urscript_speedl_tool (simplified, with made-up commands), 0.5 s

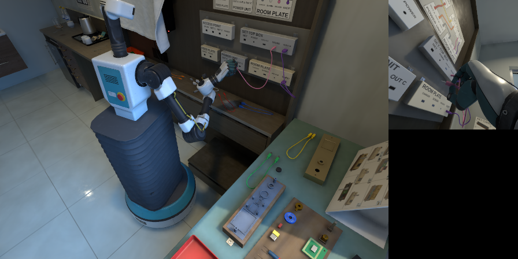R 209 582 1125, 97 12 22, 12 -99 1, 0, tips 18 35 107, 19 54 108, 6 45 62, -10 43 56, -22 42 51. Base. Camera 1643, -5 68 73, 100 7 0

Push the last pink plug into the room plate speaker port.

speedl(in_tool([0.000, -0.089, 0.011, 0.00, 0.00, 0.00]), a=5)
rq_move(255)
set_thumb([0.000, 0.002, 0.000])
set_index([0.000, 0.000, 0.000])
set_middle([0.000, 0.000, 0.000])
set_ring([0.000, 0.000, 0.000])
set_little([0.000, 0.000, 0.000])
set_base([0.000, 0.000, 0.000])
